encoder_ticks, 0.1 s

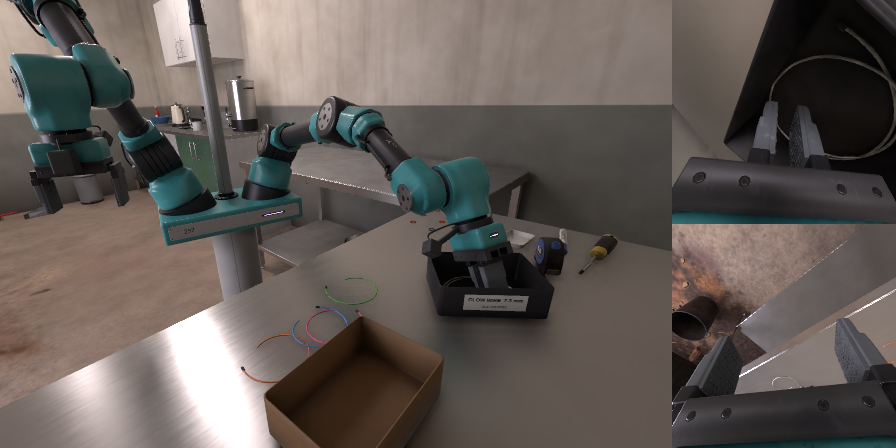R joints -2 21 111 -26 52 31, 551 -328 203, 0 0 -100, 20 98 0, 94. L joints -2 72 40 -30 41 91, 941 259 41, 48 1 -87, -85 24 -47, 16. Camera 1243 -208 363, -82 44 -37, 49 87 -4
2020,2285,3309,1753,2643,2396,94,2030,2869,2508,1708,2516,3082,16

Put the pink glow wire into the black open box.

2020,2285,3309,1753,2643,2396,94,2032,2860,2505,1740,2521,3146,16
